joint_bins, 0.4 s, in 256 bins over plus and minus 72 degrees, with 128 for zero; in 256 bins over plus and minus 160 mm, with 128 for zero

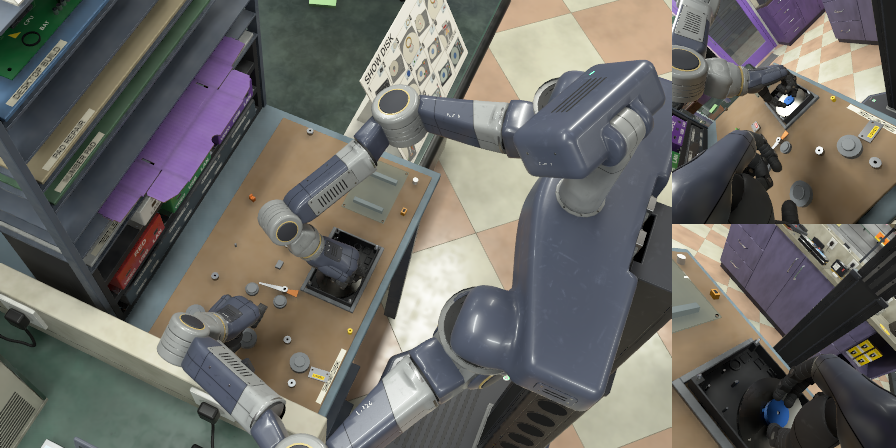R joints -6 68 -93 53 100 -101 -136, 377 22 918, 0 0 -100, -96 -28 0, 24, tips 15 27 124, 24 65 125, 6 66 125, -9 40 63, -21 40 56. L joints 56 78 -99 72 119 -76 -91, 469 247 984, 0 0 -100, 18 98 0, 21, tips 17 -21 107, 17 -72 108, 6 -44 74, -10 -41 66, -22 -39 59. Torso joints 692. Base. Camera 129 654 2359, 18 -45 -88, -91 -42 3

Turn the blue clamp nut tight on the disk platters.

150 120 134 144 131 149 175 21 128 128 128 128 128 128 128 127 128 128 128 126 128 128 126 128 128 128 128 128 128 128 57 128 128 128 128 128 128 128 128 128 128 128 128 128 128 128 128 128 128 128
